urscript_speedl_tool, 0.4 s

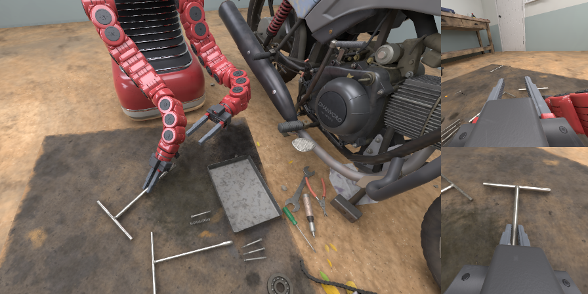R -254 756 414, -44 69 -58, -77 4 64, 13. L -58 506 464, -63 9 -77, -77 0 63, 45. Camera 794, 3 77 64, 100 -4 0

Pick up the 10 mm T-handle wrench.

speedl(in_tool([0.075, -0.157, -0.021, 0.48, -0.10, 0.01]), a=5) # right
rq_move(255) # right
speedl(in_tool([0.000, 0.000, 0.000, 0.00, 0.00, 0.00]), a=5) # left
rq_move(112) # left
